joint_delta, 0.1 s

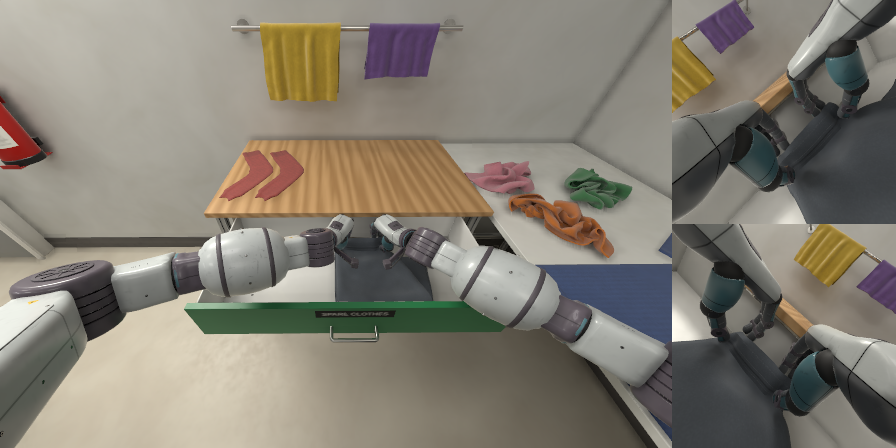R joints 71 46 -59 103 14 -41 45, 822 -152 67, 40 5 -92, 85 36 39, 29, tips 21 33 153, 30 83 155, 6 81 154. L joints 91 32 -86 99 5 -53 70, 821 -24 67, 39 -5 -92, -86 34 -38, 30, tips 21 -33 153, 30 -83 155, 6 -82 155. Torso joints 382. Base. Head 0 42. Camera 237 0 673, 74 0 -67, 0 -100 0

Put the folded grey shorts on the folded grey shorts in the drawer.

R484507516524467498513501i500500500m500503501 L493507507523468486508501t500500500i500499500m500499500 B500500500
